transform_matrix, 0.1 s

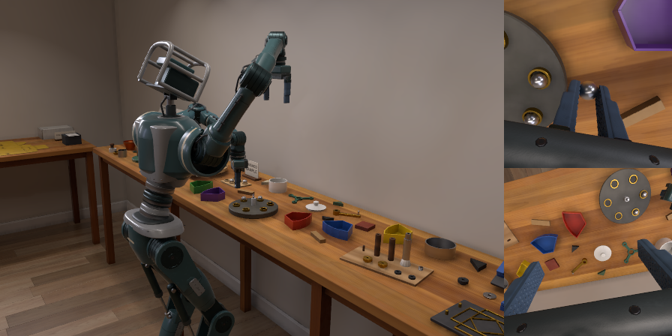R 351 -224 1349, 0 0 -100, 0 100 0, 110. L 372 67 941, 0 1 -100, 43 90 1, 20. Base. Camera -735 -1585 1530, 56 79 -25, 81 -58 0
right matrix: -1.000 0.001 0.000 0.351 0.001 1.000 0.000 -0.224 0.000 0.000 -1.000 1.349; gripper: 0.110
left matrix: -0.904 0.427 0.001 0.372 0.427 0.904 0.011 0.067 0.004 0.011 -1.000 0.941; gripper: 0.020
base: 0.000 0.000 0.000

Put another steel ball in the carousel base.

right matrix: -1.000 0.001 0.000 0.351 0.001 1.000 0.001 -0.224 0.000 0.001 -1.000 1.349
left matrix: -0.836 0.549 -0.003 0.332 0.549 0.836 0.004 0.011 0.004 0.002 -1.000 0.940; gripper: 0.000
